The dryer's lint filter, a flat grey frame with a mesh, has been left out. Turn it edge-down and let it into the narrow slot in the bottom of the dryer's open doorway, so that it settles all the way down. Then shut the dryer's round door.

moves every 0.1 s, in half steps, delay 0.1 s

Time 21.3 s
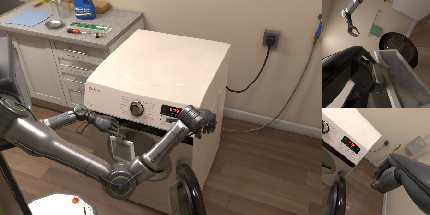C539 R537732490515598513530483594005t518542648i525565650m505565649r485565645l467564630e459722424 L436814566571569510443549566050t516492648i517401649m508447575r488449567l474450561e310773548

R513504502503484495500t500506500m500496500 L527606518517482484500
R513504500501484494500t500506500 L529594521518480487500
R513504500501486494500t500506500 L530582524521480490500
R513506500502486496500t501508497i500495499m500497499 L530572529520480492500
R513506502502484496500t502517493i499490496m500495497 L531562531521480495500
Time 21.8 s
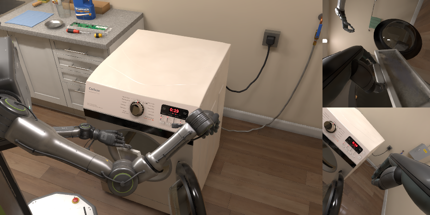C539 R540734491516597516519481596000t518548649i525562649m505561649r485562645l467564630e461720425 L442833571575560527439547564050t517492648i517401649m508447575r488449567l474450561e318774551

R513506500502484496500t501508497i500494498m500498499 L531558536519478498500
R513504502503484495500t500503499i500497499m500501500 L531554536519478503500
R512504499503486495500t500502499i500498499m500501500 L531552536520480505500
R512506499503486495500 L534550535520482510500
R512506499503486495500 L538550537521482513500
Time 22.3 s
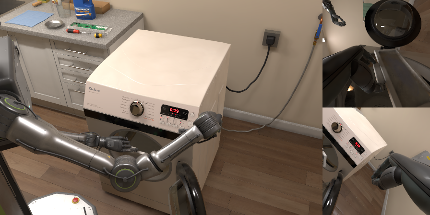C539 R544736491517597519507479598000t517549647i525562649m505560648r485562645l467564630e464716427 L449846579569555547429538560050t517492648i517401649m508447575r488449567l474450561e330773555

R511504501503486495500 L541546538517482515500
R511504501503484495500 L541540538516482517500
R511504501502484496500 L538530539513482518500
R511506501502484496500 L535522538513480520500
R511504501503486495500 L532516534508480520500
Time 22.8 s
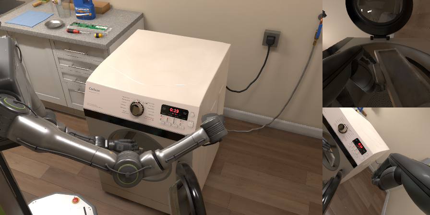C539 R547738491518595524494477597000t517549647i525562649m505560648r485562645l467564630e466712430 L457856589554556563417520552050t518492648i517401649m508447575r488449567l474450561e347770561

R512506499501486494500 L528510530505482521500
R512506499501486494500 L523508525502484519500
R512504499503484495500 L521506517500486518500
R509506500503484495500 L519504512498488517500
R509504500503486495500 L517504502494490517500
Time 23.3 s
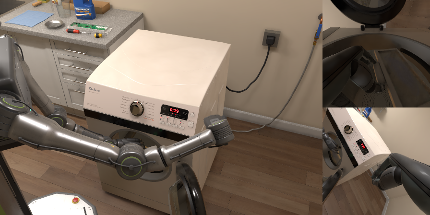C539 R551740491519594528482475595000t517549647i525562649m505560648r485562645l467564630e469706433 L462859595538561570410507542050t518492648i517401649m508447575r488449567l474450561e359767563

R504502500501490494500 L512502499494494513500
R500498500
hold
R496496500500500500500 Lt500468496
hold
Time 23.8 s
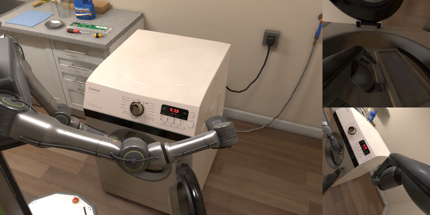C539 R552740491520593529477475594000t517549647i525562649m505560648r485562645l467564630e470704435 L464860595532565569408503540050t518492648i517401649m508447575r488449567l474450561e362765563

hold
hold
hold
R493496501 L497494501
R490494502 L498494504
